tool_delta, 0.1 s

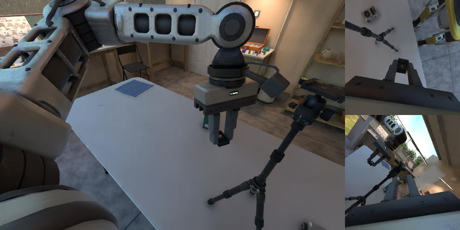R 304 119 117, -47 0 88, 41 -88 22, 25. L 109 240 236, 7 98 -18, -94 1 -33, 27. Base. Camera 623, 0 61 79, 100 0 0

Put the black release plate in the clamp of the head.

R503500510500500447500 L533479455501500495492 B500500500
